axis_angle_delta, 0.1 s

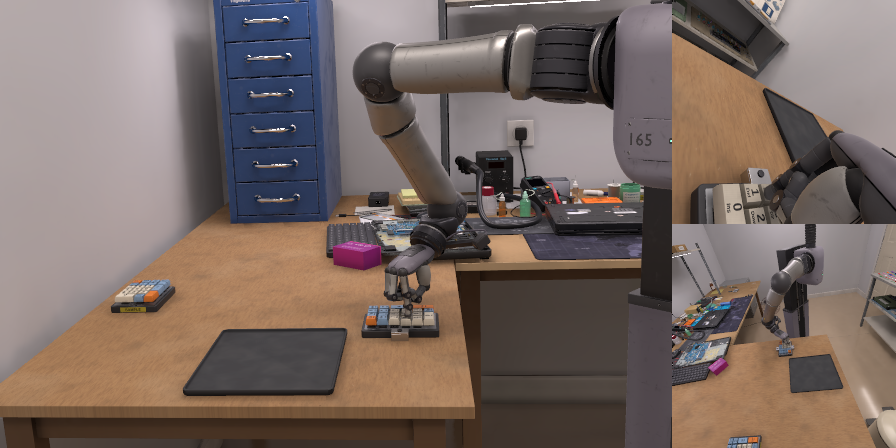R 137 -412 39, 22 10 -97, 97 -5 22, 0, tips 18 37 67, 15 39 104, 5 37 63, -9 34 55. Base. Camera 1040 461 464, -64 -74 -21, -75 66 -5

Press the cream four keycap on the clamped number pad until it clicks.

position: -0.1 -0.1 -0.8; rotation: 0.02 1.00 -0.06 0.7; thumb: 0.0 0.0 0.0; index: 0.0 0.1 0.0; middle: 0.0 0.0 0.0; ring: 0.0 0.0 0.1
base: 0.0 0.0 0.0
